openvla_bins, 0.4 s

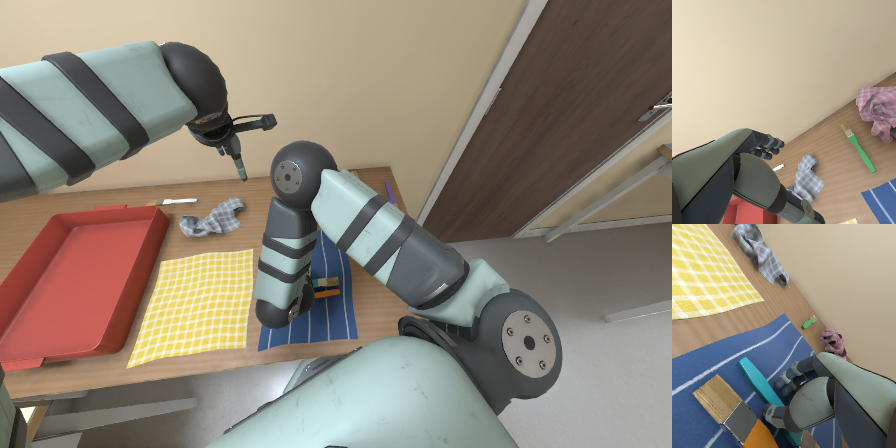R -109 170 642, -1 58 82, -19 -80 57, 22, tips 13 22 104, 17 56 105, 4 56 105, -10 57 103. L -214 -134 488, 0 57 82, 47 72 -50, 81, tips 13 10 103, 18 -89 104, 3 -89 105, -11 -90 102. Base. Head -28 55. Camera 641, 0 -57 -82

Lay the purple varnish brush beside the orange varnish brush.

128 118 115 128 128 128 70 128 128 128 128 128 128 128 128 128 128 128 128 128 128 128 128 128 128 255 128 128 128 128 128 128 128 128 128 128 128 128 128 128 128 128 128
